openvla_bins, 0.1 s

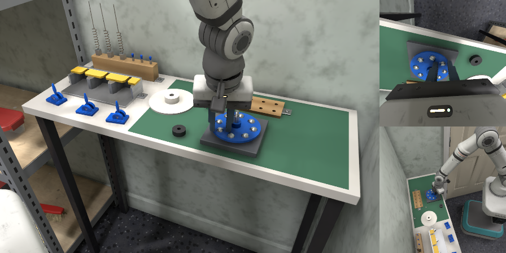R 67 -4 649, 4 66 75, -100 -4 8, 24. Camera 1192, -2 -80 -60

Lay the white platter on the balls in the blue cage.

127 126 127 128 128 128 69
